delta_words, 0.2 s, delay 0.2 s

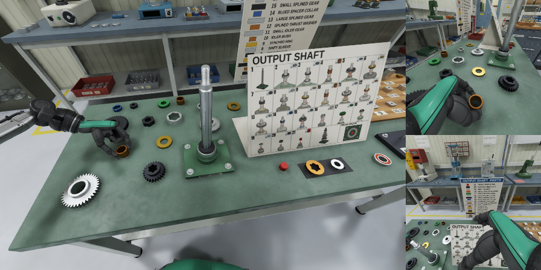R 300 -29 280, -61 79 7, 11 0 99, 96, tips 15 -12 123, 21 106 124, 4 106 125, -13 107 122, -28 104 102. L -282 412 306, 42 79 -44, -72 0 -69, 17, tips 15 -24 124, 17 -68 125, 7 -44 70, -10 -40 61, -21 -40 55. Base. Camera 432, -2 75 66, 100 3 0

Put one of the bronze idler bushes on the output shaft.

R right 0t500500500 L up 5 close 15t502477494i502523493m500500495r500499496l500500497 B500500500
